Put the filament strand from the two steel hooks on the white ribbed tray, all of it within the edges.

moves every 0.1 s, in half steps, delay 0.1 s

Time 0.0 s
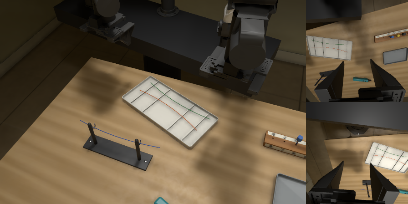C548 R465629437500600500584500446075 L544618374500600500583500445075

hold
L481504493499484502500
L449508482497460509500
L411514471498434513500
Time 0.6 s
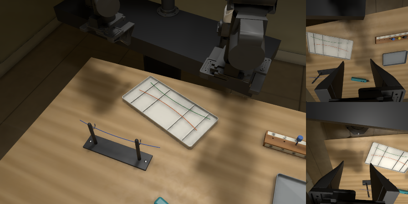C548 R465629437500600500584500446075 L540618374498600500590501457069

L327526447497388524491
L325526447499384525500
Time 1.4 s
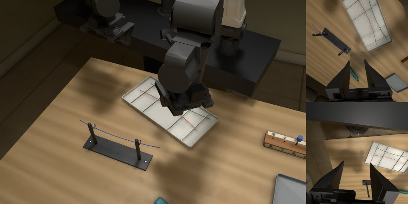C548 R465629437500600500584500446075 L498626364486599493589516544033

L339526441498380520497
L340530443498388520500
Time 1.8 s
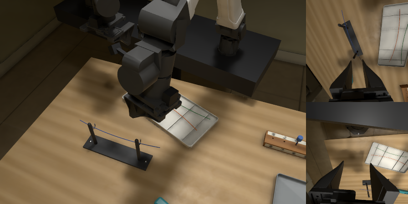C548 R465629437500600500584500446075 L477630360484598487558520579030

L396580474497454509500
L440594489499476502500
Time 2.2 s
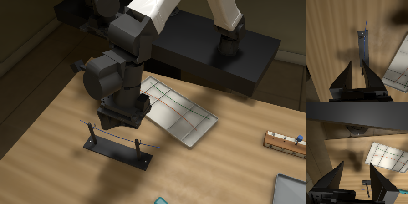C548 R465629437500600500584500446075 L462638358482597483540523589030

hold
L506540505503496495500
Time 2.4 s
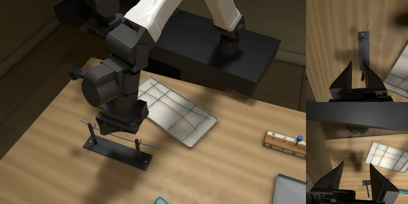C548 R465629437500600500584500446075 L463643359484597484540521589030

hold
hold
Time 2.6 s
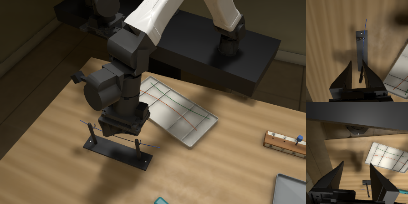C548 R465629437500600500584500446075 L463644359484598485539520590030

L502532499499502498500
L504540501496510501500
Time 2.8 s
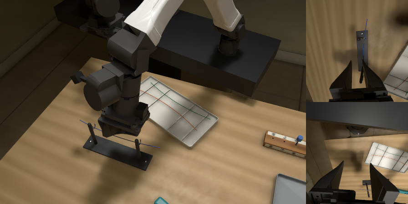C548 R465629437500600500584500446075 L463644358484597484539521590030

L508552506496512501500
L514562512498514501500
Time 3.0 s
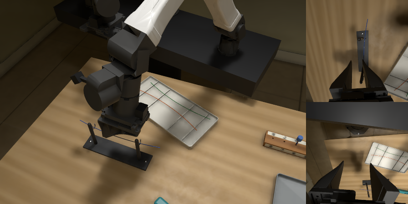C548 R465629437500600500584500446075 L463645358483597484540522589030

L517560516500512500500
L515552516502508499500
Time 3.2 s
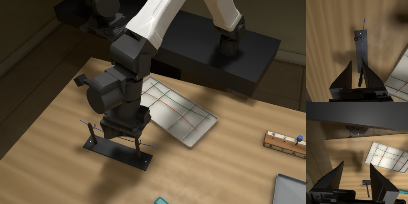C548 R465629437500600500584500446075 L465649360484597484542521588030

L512540513502506499500
hold
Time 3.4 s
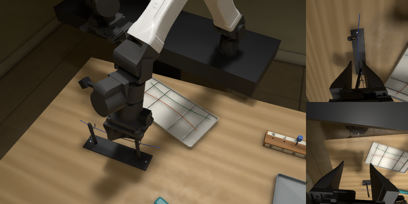C548 R465629437500600500584500446075 L466652361484598485544520588030

hold
hold
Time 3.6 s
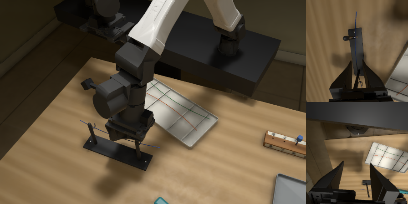C548 R465629437500600500584500446075 L466654362484598485544520587030

L502514501502502501470
hold
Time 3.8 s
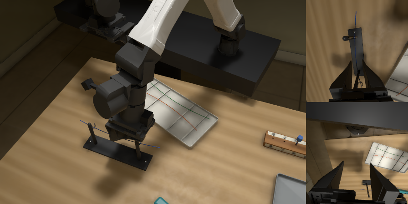C548 R465629437500600500584500446075 L466654361484598485544521587030

hold
hold
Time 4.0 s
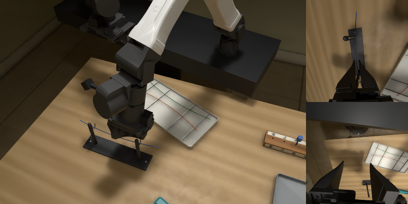C548 R465629437500600500584500446075 L466653361484597485544521587001

hold
L505496503
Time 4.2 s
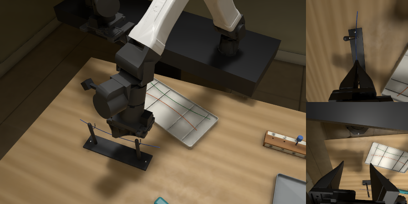C548 R465629437500600500584500446075 L466653361484597485544521587001

L505464503502502501500
L505440503501504502500
L503420503501506502500
L515420516499514502500
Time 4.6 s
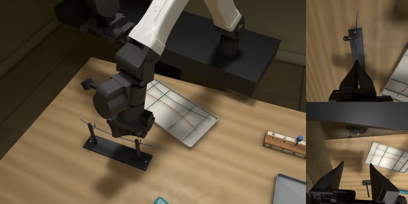C548 R465629437500600500584500446075 L466653362484598486544520587001

L536434537499526504500
L569460567504538501500
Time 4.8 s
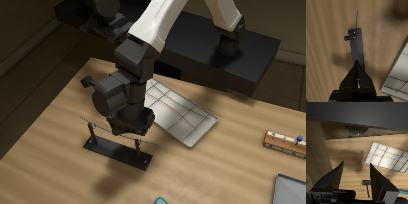C548 R465629437500600500584500446075 L466649362484598485546520586001

L605494597515548493500
L618526606517554488500
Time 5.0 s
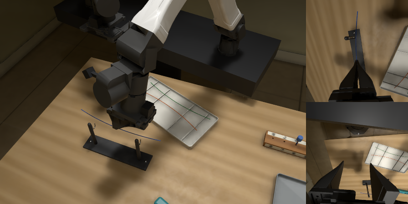C548 R465629437500600500584500446075 L470645366482597486552521583001

L609544594515554489500
L587560580514550491500
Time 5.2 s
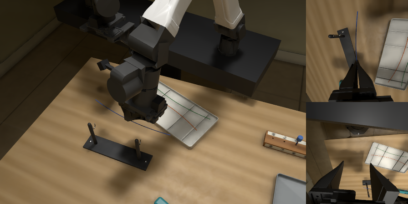C548 R465629437500600500584500446075 L479648373486599493561514578001

L566576564513540494500
L546574549510528497500
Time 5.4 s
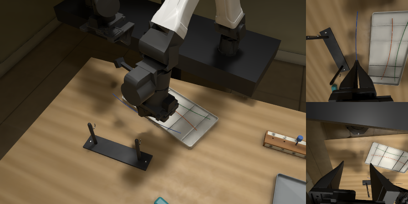C548 R465629437500600500584500446075 L487653380490600500569507572001

L532564536508516500500
L523552526508508500500
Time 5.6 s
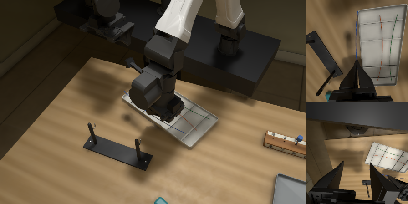C548 R465629437500600500584500446075 L490657384492600503574504568001

hold
L509524508504502501500
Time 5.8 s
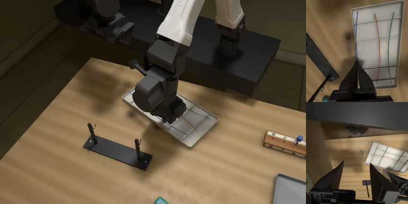C548 R465629437500600500584500446075 L492661386493600505575502566001

hold
hold
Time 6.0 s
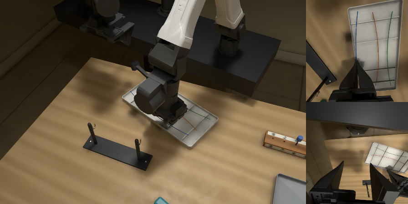C548 R465629437500600500584500446075 L492661386493600505575502566001

L504520501499498502500
L503532497492494502500
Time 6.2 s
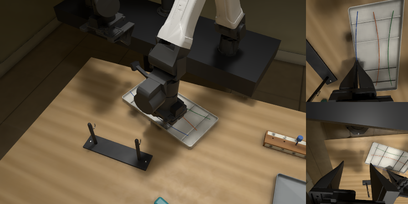C548 R465629437500600500584500446075 L492661386492600504575503566001

L509542501
L516544510494494500500
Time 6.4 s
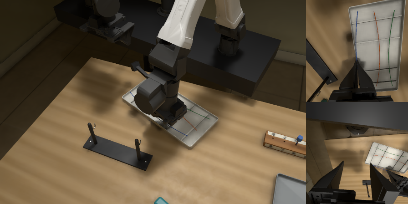C548 R465629437500600500584500446075 L492663386492600504575504566001

L519540513495494497500
L520534517497494497500
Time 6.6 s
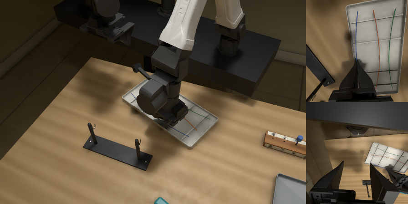C548 R465629437500600500584500446075 L493665387492600503574504567001

L517526516499496496500
hold
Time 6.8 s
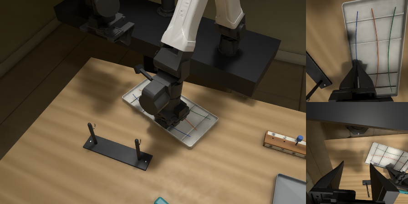C548 R465629437500600500584500446075 L495667389492600503574504567001

hold
hold
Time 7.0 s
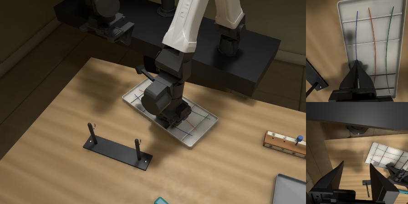C548 R465629437500600500584500446075 L495668390493600503574503567001

L504510499498498499513
hold
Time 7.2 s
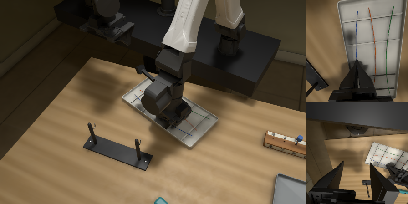C548 R465629437500600500584500446075 L495668390493600503574503567001

hold
hold
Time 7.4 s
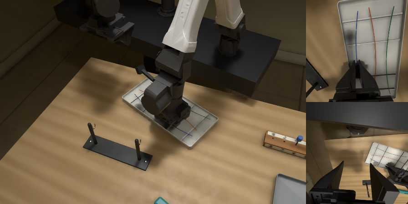C548 R465629437500600500584500446075 L495668390493600503574504567014

L504502501
L507476504501498496500
L511444509504498493510
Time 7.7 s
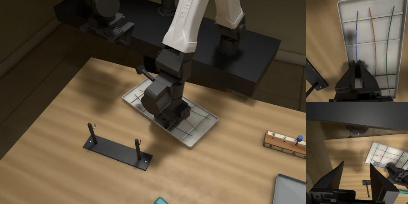C548 R465629437500600500584500446075 L495668390493600503574504567014

L517408514
L515376516505496494525
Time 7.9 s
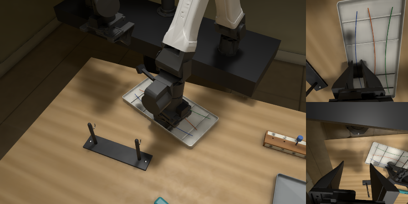C548 R465629437500600500584500446075 L497666391495600505574500567024

L509360510499496498500
L507364510496496501515
